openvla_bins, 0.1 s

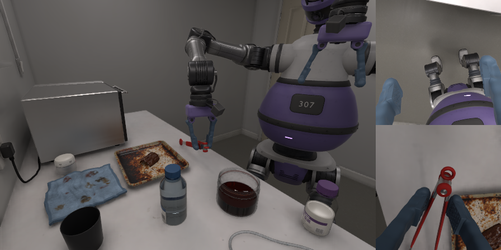R 43 58 550, 4 98 22, -98 8 -20, 23. L 348 -111 442, 0 94 35, -85 -19 50, 100. Camera 346, 0 -94 -35

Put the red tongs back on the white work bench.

130 140 129 140 126 131 56 128 128 128 128 128 128 255
